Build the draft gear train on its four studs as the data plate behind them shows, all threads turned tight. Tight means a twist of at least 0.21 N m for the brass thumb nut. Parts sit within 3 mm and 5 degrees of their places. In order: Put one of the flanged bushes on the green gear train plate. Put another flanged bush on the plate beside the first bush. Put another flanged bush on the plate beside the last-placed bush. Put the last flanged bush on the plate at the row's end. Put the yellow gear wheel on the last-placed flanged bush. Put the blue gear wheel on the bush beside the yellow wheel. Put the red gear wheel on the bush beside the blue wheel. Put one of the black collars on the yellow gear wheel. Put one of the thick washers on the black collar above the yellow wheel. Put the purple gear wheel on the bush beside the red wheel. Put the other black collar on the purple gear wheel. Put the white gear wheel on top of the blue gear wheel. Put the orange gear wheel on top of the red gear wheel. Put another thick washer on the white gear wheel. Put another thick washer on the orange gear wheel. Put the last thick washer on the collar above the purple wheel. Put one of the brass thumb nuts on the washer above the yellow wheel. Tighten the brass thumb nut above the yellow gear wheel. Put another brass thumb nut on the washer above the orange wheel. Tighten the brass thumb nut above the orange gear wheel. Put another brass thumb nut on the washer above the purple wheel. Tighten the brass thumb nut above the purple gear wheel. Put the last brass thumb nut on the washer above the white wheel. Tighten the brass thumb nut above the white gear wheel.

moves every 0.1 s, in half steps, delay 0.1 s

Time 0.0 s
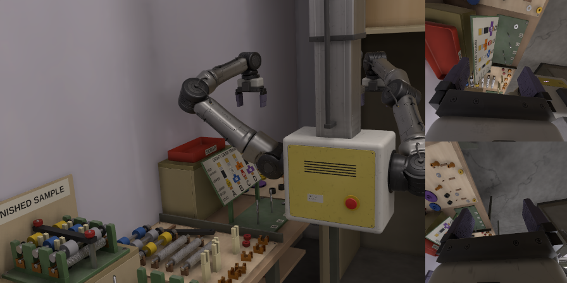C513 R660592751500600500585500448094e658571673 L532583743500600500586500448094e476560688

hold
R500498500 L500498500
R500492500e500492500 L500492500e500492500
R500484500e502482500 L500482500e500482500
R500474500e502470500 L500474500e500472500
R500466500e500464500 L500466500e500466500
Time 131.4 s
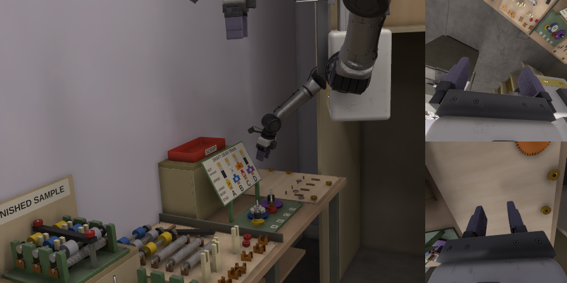C513 R544658817474594519557499582041e621565806 L513508557500600500517500599094e585485525

R471510611506520509500
R470520609508522509500e465544488
R467530603507522507500
R465544591
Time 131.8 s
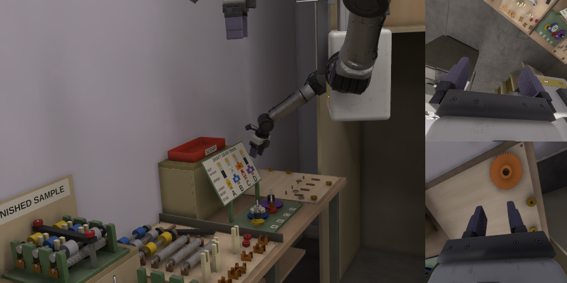C513 R538662840471592527569500572041e615574804 L513508557500600500517500598094e585485525

R466558575502504502500
R474556549
R482544525
R490528510
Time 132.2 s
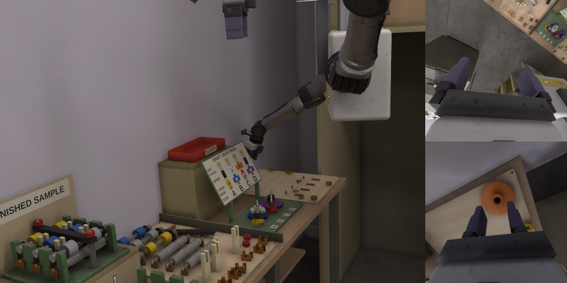C513 R533672852471591529571500571041e602586797 L513508557500600500517500599094e585485525

R494516503500500500500
hold
R500502500
hold
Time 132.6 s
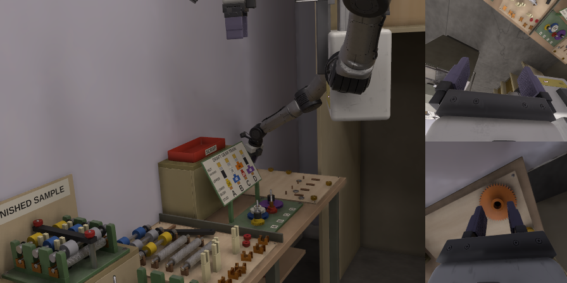C513 R532674852471591529571500571041e599588795 L513508557500600500517500599094e585485525

hold
R498502500500506500500
R498504500500512500500
R498506502500516500500
R499506504500518500500
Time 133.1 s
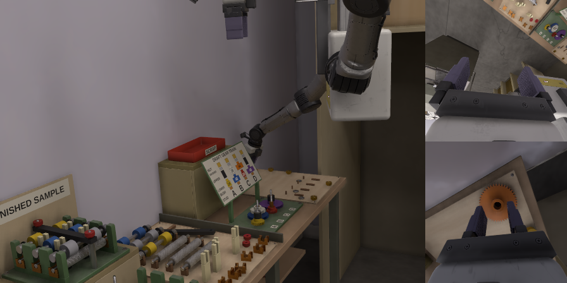C513 R532675852473591530575500566041e598589795 L513508557500600500517500599094e585485525

R499506504500518500500
R496512503500516500500
R495524507
R492534512
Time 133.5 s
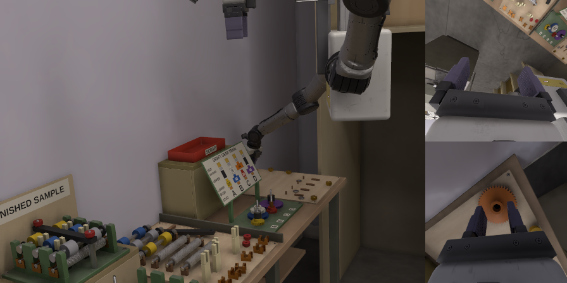C513 R531677853477591533582500558041e594591792 L513508557500600500517500599094e585485525

R490532512
R493522507
hold
hold
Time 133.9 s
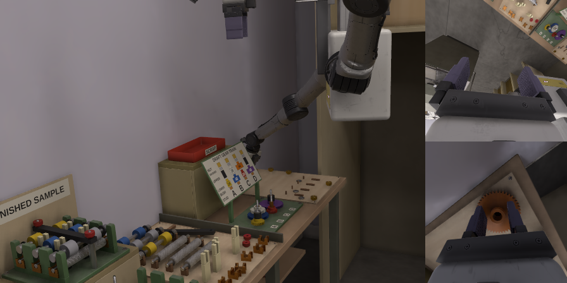C513 R530682855476591533582501558041e582594786 L513508557500600500517500599094e585485525

R500500502
R500500500500500500460
R498500498500500500460
R502500500500500500460
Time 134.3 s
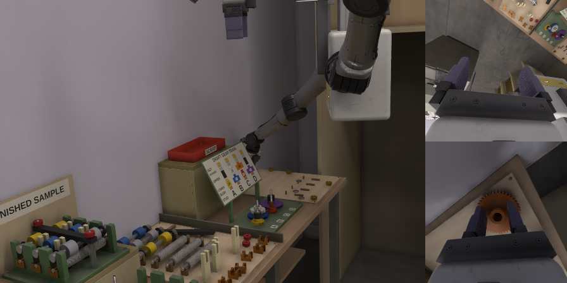C513 R530682855476591533582500558038e582594786 L513508557500600500517500599094e585485525

R500500500500500500462
R500500500
hold
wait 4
R503482495
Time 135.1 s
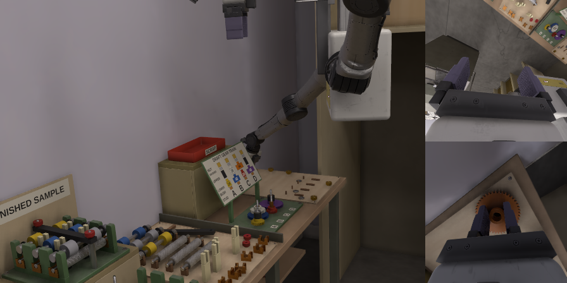C513 R530682855476591533582500558029e582594786 L513508557500600500517500598094e585485525

R508464488
R517446481
R520434466
R522430450
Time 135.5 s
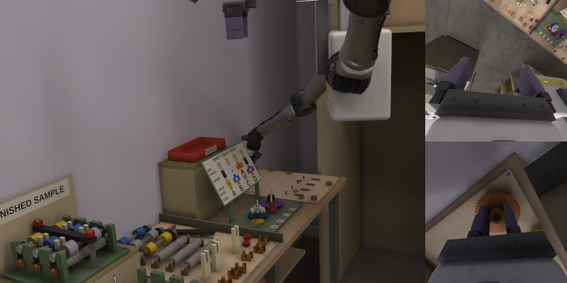C513 R532675852477591533582500558029e601588796 L513508557500600500517500598094e585485525

R526434430500494500500e580424549
R528440414500486500500
R527452400500478500500
R528464392498472500500
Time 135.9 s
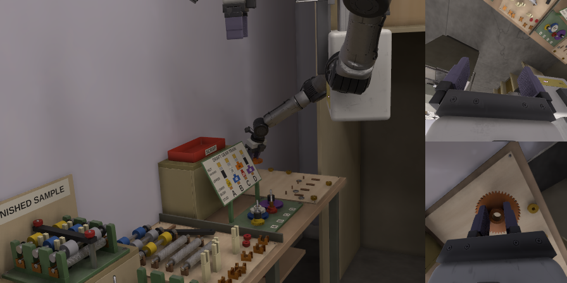C513 R538663837475591532578499563029e615573804 L513508557500600500517500599094e585485525

R525478388498470500500
R525484388500472500500
R523490386500472500500
R525492386500472500500
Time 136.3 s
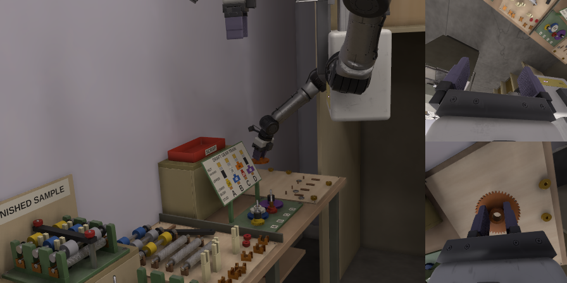C513 R543659814469591526564499577029e621565806 L513508557500600500517500599094e585485525

R525494386498472500500
R523494386498474500500
R523492386500474500500
R521492387500474502500
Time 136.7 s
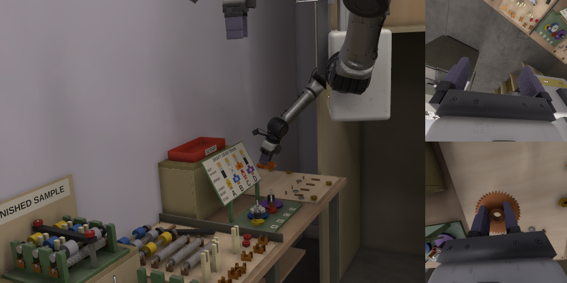C513 R548658791465592519548500588029e624565806 L513508557500600500517500599094e585485525

R519494387500472502500
R517496385498470500500
R512494384498470500500
R508494383500470500500e491552481
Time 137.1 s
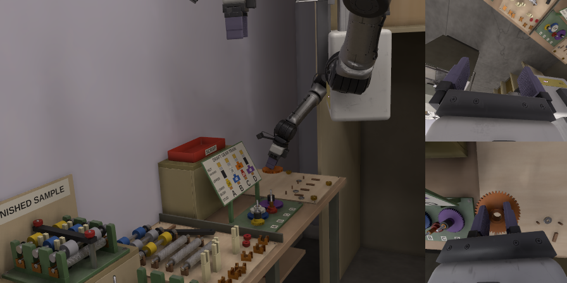C513 R552657767461591512530500596029e624572804 L513508557500600500517500599094e585485525

R504494384500472500500
R498494383500474500500
R492494384500476500500
R484494385500476500500
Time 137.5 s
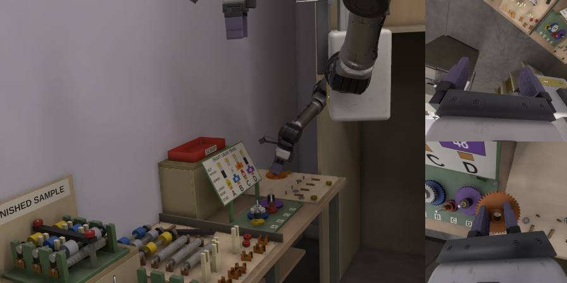C513 R553656743460591505511500599029e621587797 L513508557500600500517500599094e585485525

R476494386498474500500
R471496389498474500500e450576444
R467504394498474500500e445570441
R465514407500478500500e447562440
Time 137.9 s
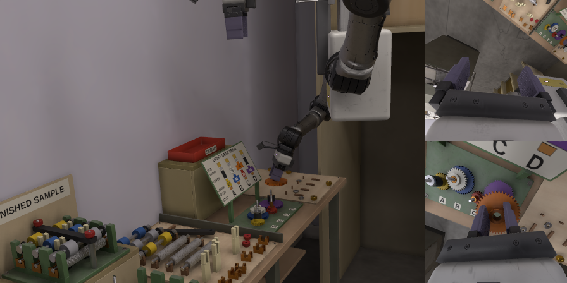C513 R548656720459591497493500600029e612603786 L513508557500600500517500599094e585485525

R471524436500486500500
R478528467
R488518492
R496506499
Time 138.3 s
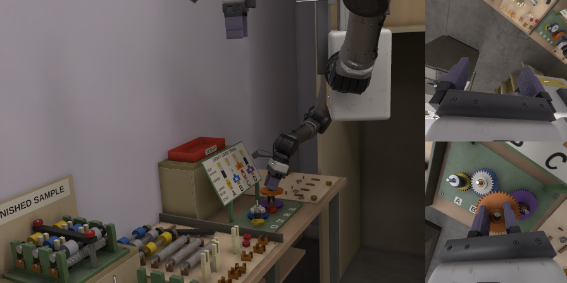C513 R543661708460591493484500599029e607610778 L513508557500600500517500599094e585485525

hold
hold
R502512502
R500528502
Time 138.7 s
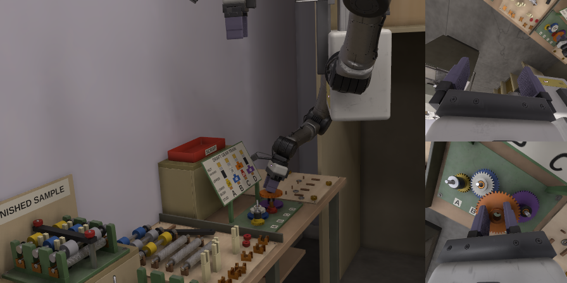C513 R542663708460591493484500599029e607610778 L513508557500600500517500599094e585485525

R502534502
R500530500
R500524500
R500518500
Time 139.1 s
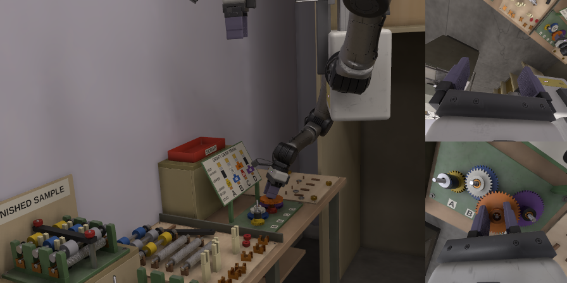C513 R542670708460591493484500599029e608612776 L513508557500600500517500599094e585485525

R500518502
R500518502
R500518500
R500516500500500500513
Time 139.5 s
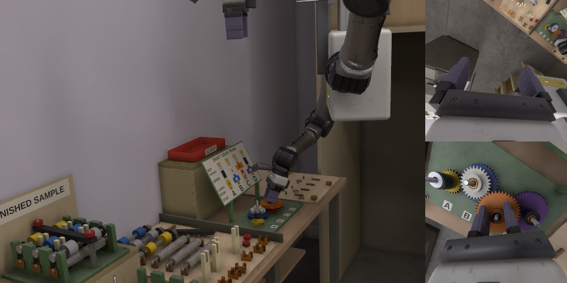C513 R542674709460591493484500599029e609613775 L513508557500600500517500599094e585485525

R500510500
hold
hold
hold
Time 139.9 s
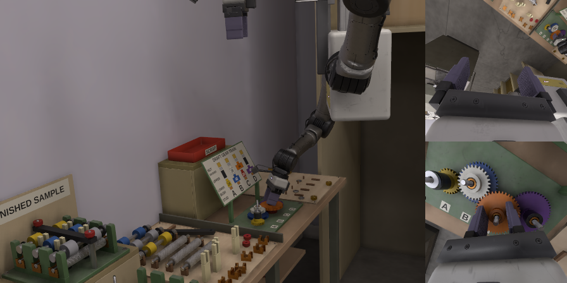C513 R542675709460591493484500599042e609613775 L513508557500600500517500599094e585485525

hold
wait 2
R511482504
R522464512
R539456538502500498500
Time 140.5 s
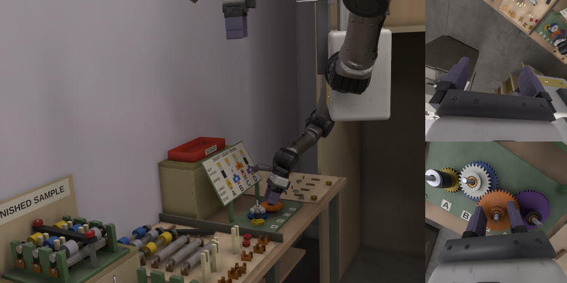C513 R544672709460591493484500599042e610612777 L513508557500600500517500599094e585485525

R549462562501500494496e529442562
R557476583502500486500e526426571
R559494593502502477500e524422567
R555508596504502475500e522426557
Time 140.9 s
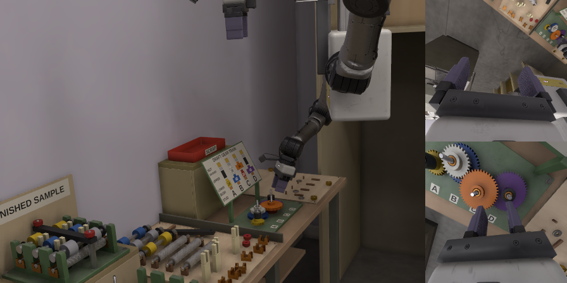C513 R555666725468595495485500599038e616598790 L513508557500600500517500598094e585485525

R553514594504502477500e521428549
R551518597504502477500
R552520599502502477500
R551522597502502477500
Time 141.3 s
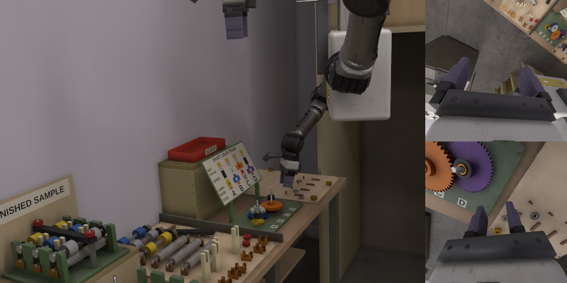C513 R566670744484599497486501599038e620584799 L513508557500600500517500598094e585485525

R551524597504502477500
R548526591504502479500
R543526582503502483500
R530526558502500489500
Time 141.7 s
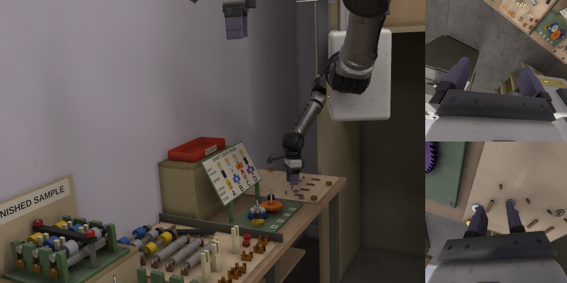C513 R576675763498600500488500599038e622574803 L513508557500600500517500599094e585485525

R518524533
R506518513
R503512504
hold
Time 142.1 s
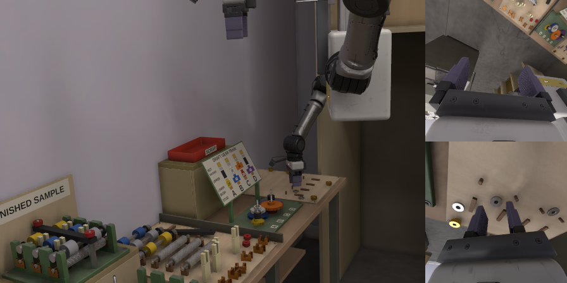C513 R578679768500600500487500599038e622574803 L513508557500600500517500599094e585485525

hold
hold
R500512500
R500526500
R500532500
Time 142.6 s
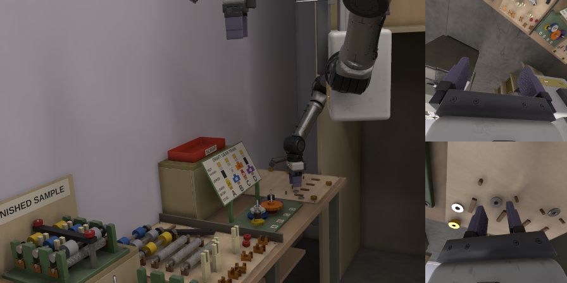C513 R578680768500600500487500599038e622576802 L513508557500600500517500599094e585485525

R500530498
R500524500
R500516500
R500508500
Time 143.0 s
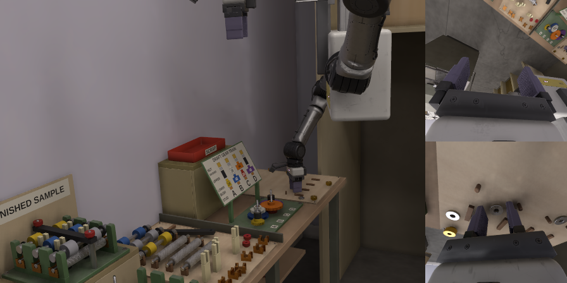C513 R578686768500600500487500599038e622580801 L513508557500600500517500599094e585485525

hold
R500500500
R500500500500500500462
hold
hold
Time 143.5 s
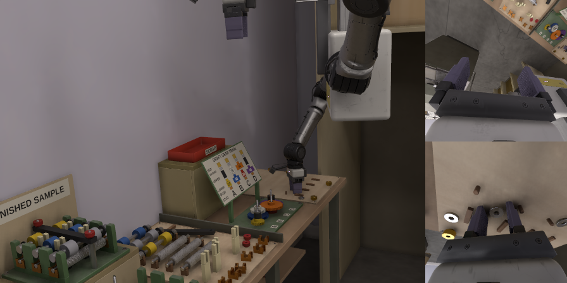C513 R578687768500600500487500599038e622580801 L513508557500600500517500599094e585485525

hold
hold
hold
hold
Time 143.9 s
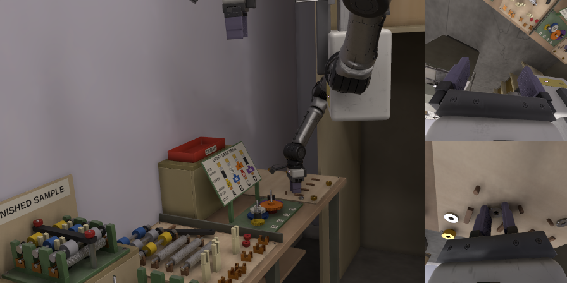C513 R578687768500600500487500599023e622580801 L513508557500600500517500599094e585485525

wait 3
R500476500
R497450496
R487424486
R476416470
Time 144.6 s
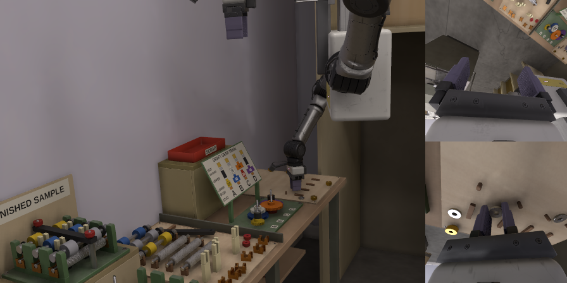C513 R578680767500600500487500599023e622575803 L513508557500600500517500599094e585485525

R460422444
R449440426498502500500
R440460411
R438476409500502500500e452570470
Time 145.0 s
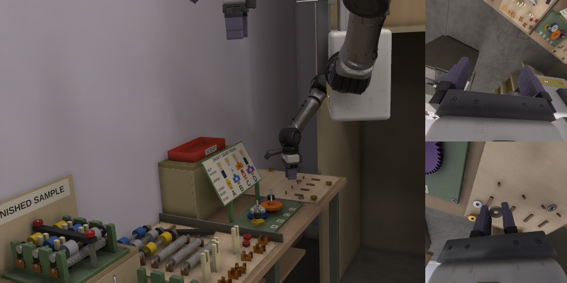C513 R569666755500600500488500599023e618578802 L513508557500600500517500599094e585485525

R435488408e443580461
R433494408500502500500e437582452
R435496408
R435496406
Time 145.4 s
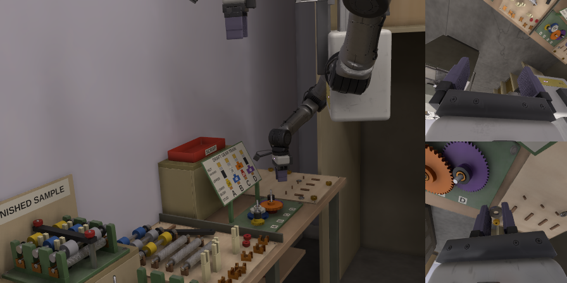C513 R556663736500600500489500599023e606594793 L513508557500600500517500599094e585485525

R435496406500502500500
R435498408
R435498408
R436500410
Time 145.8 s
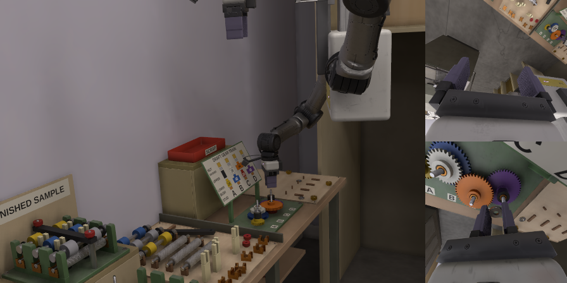C513 R543663717500600500490500600023e592607778 L513508557500600500517500599094e585485525

R440504413500502500500
R449510426
R465516449
R481520475
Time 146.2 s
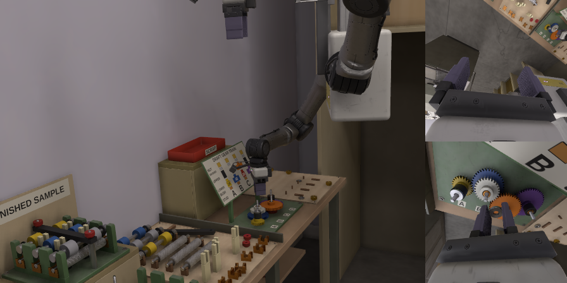C513 R531664700501600500491500600023e581614764 L513508557500600500517500599094e585485525

R495514493
hold
hold
hold
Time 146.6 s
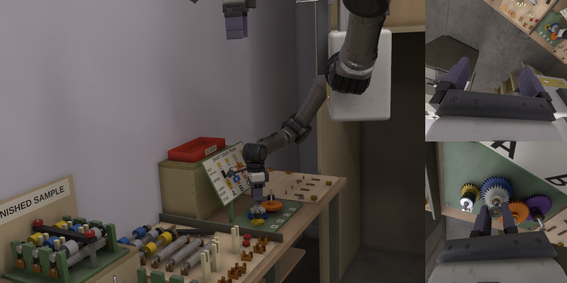C513 R530666698500600500491500600023e580615762 L513508557500600500517500599094e585485525

R500508502
R500516502
R500524500
R500530498
R500530500e499500496
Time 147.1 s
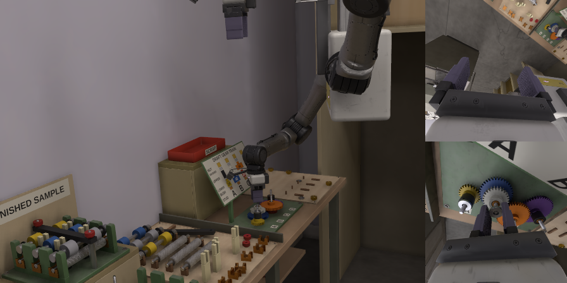C513 R530670699500600500491500600023e581616761 L513508557500600500517500599094e585485525

R500524500500500500515
R500512502
R500506500
hold
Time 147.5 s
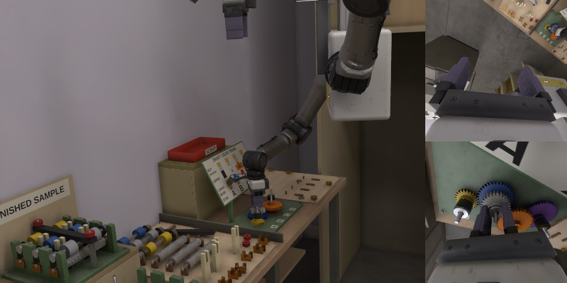C513 R530674699500600500491500600023e581616761 L513508557500600500517500599094e585485525

R500502500
hold
hold
hold
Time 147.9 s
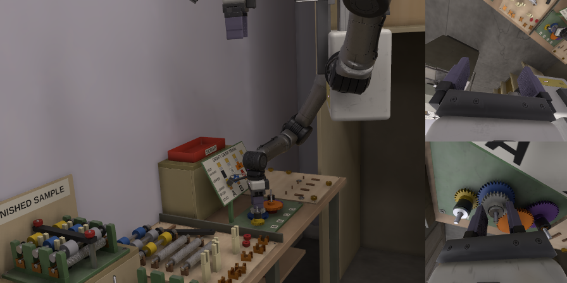C513 R530674699501600500491500600038e581616761 L513508557500600500517500598094e585485525

R500478500
R505454503
R517438517
R532438531500498500500
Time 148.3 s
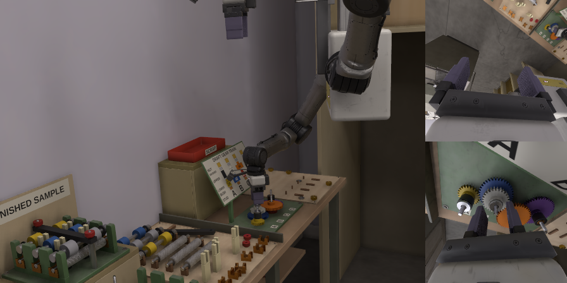C513 R531666700500600500491500600038e581614764 L513508557500600500517500599094e585485525

R539456536500486500500
R536476534500474500500
R536492532500466500500
R536500532500464500500
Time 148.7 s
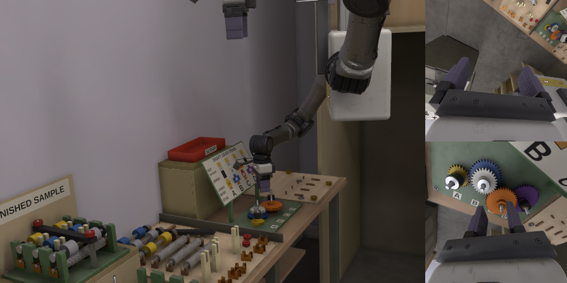C513 R539660707500600500476500597038e586609773 L513508557500600500517500599094e585485525

R539506536500464500500
R541508539500464500500
R546512543500464500500
R550516544500464500500
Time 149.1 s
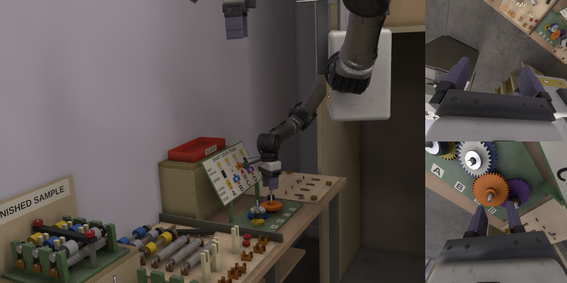C513 R547661715500600500452500588038e592603782 L513508557500600500517500599094e585485525

R553520546500464498500
R553520550500464498500
R551520550500464500500
R551520548500464500500
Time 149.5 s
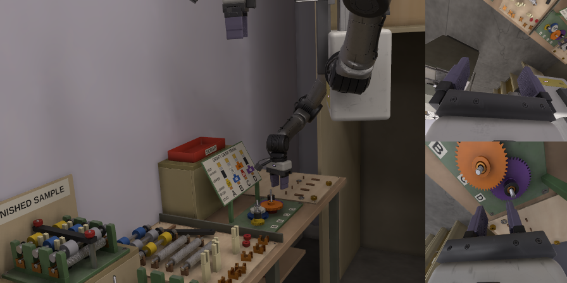C513 R558665725500600500431500572038e600596791 L513508557500600500517500599094e585485525

R550520544500464500500
R548520542500464500500
R544518541500462500500
R541518539500464500500
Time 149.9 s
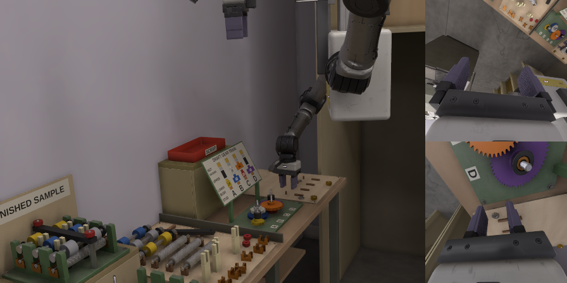C513 R568669733500600499414500552038e607588796 L513508557500600500517500599094e585485525

R537518536500464500500
R534518533500466500500
R536520534500472500500
R541524538502480500500
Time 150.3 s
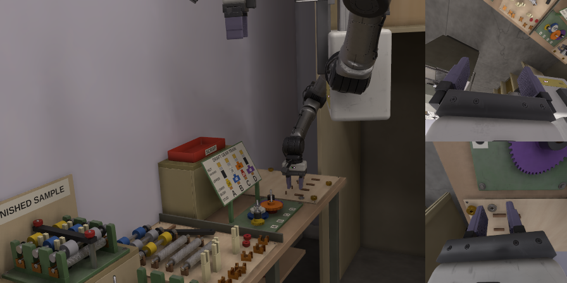C513 R575673741500600499405500530038e611583800 L513508557500600500517500599094e585485525

R536526530500490500500
R524526520500496500500
R510518510
R503512504
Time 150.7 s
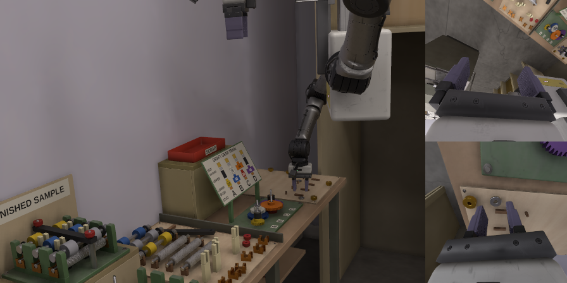C513 R580678746500600500403500525038e614581800 L513508557500600500517500599094e585485525

hold
hold
hold
R500512498
R502526498
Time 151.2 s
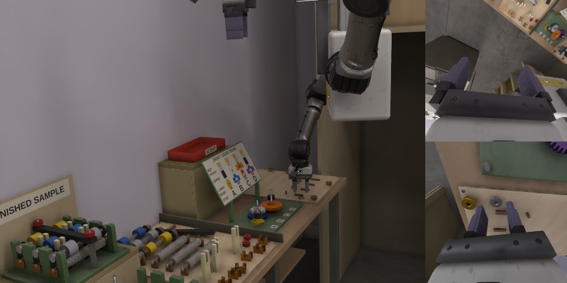C513 R580679746500600500403500526038e614582800 L513508557500600500517500599094e585485525

R502534498e490518492
R502530500
R498524500
R500516500
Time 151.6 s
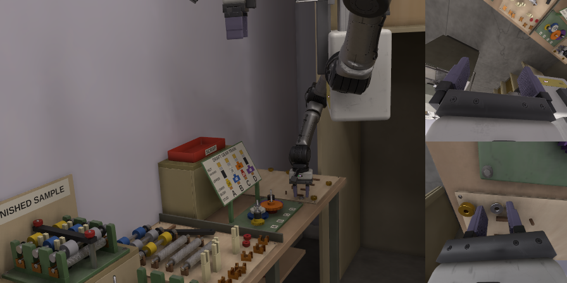C513 R581685745500600500403500526038e612586798 L513508557500600500517500599094e585485525

hold
R500502500
R500500500500500500462
hold
